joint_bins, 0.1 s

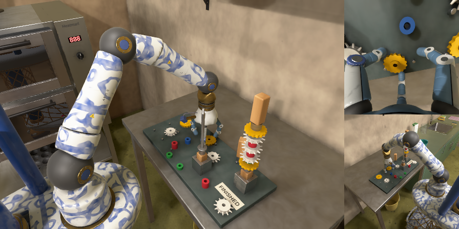R joints -30 39 -32 97 26 52 -57, 546 57 37, 0 1 -100, 71 70 1, 75, tips 0 -46 146, 40 23 146, -39 23 146. Torso joints 571. Base. Camera 94 -488 661, 40 71 -58, 85 -52 -5

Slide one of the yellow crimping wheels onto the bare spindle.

128 128 128 128 128 128 128 108 128 132 128 124 126 128 132 126 128 128 128 128 128
